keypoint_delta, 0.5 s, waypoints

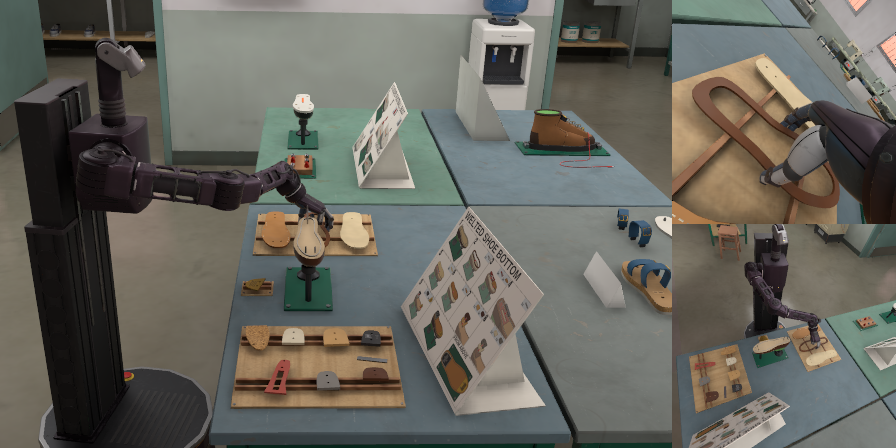R -45 954 2070, 2 100 0, 99 -2 10, 65, tips 13 0 105, 20 76 106, 5 79 105, -8 33 51, -18 33 46. Base. Camera 970, 1 41 91, 100 -2 0

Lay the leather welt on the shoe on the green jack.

R501438497514499502484500499t500514501i499493500m500492500r500501497l500501497
